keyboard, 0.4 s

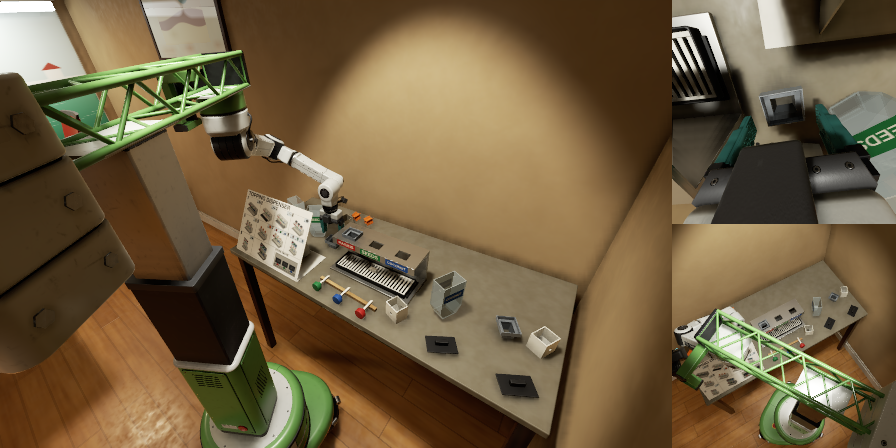R -77 806 1140, 0 100 1, -83 0 56, 86. Base. Camera 890, -4 55 83, 100 8 0

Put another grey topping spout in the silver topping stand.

> f31
